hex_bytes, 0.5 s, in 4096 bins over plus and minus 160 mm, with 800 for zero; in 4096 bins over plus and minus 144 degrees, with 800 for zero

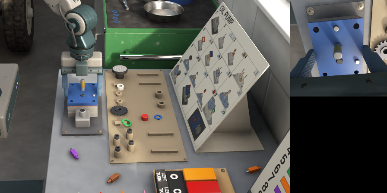R -144 710 1138, 0 100 0, 99 0 10, 84. Base. Camera 766, 3 53 85, 100 -5 0

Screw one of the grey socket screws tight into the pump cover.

80180281780080080019C800800800
